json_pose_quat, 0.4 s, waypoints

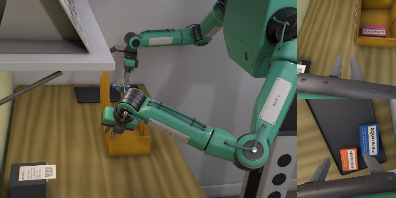R 455 -520 96, 10 0 -100, -14 -99 -1, 82. L 629 134 185, 19 -59 -78, -97 0 -24, 20. Base. Camera 822 1290 862, -24 -87 -42, -97 22 9
{"right": {"position": [0.455, -0.520, 0.096], "rotation": [0.003, -0.996, 0.071, -0.048], "gripper": 0.082}, "left": {"position": [0.629, 0.134, 0.185], "rotation": [0.135, 0.640, -0.695, 0.299], "gripper": 0.020}, "base": [0.000, 0.000, 0.000]}

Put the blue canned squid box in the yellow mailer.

{"right": {"position": [0.441, -0.594, 0.084], "rotation": [0.000, -0.995, 0.087, -0.045]}, "left": {"position": [0.629, 0.134, 0.184]}}
